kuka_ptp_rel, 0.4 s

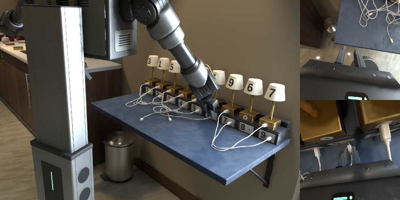R joints 29 25 -31 65 -28 -55 73, 629 -358 41, 43 -15 -89, -34 -94 0, 12. L joints 31 73 -66 130 -29 -41 89, 411 332 199, 53 -22 -82, -39 -92 0, 25. Torso joints 923. Base. Camera -753 -725 604, 83 45 -33, 49 -87 3

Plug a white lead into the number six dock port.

R: PTP_REL {A1 2.25, A2 -0.85, A3 -0.40, A4 -4.31, A5 0.64, A6 1.88, A7 -1.60}
R: GRIP(0.0)
L: PTP_REL {A1 0.13, A2 -0.13, A3 0.01, A4 -0.09, A5 -0.24, A6 -0.01, A7 0.15}
SET_base({forward -0.3, left 0.0, turn_left -0.03})
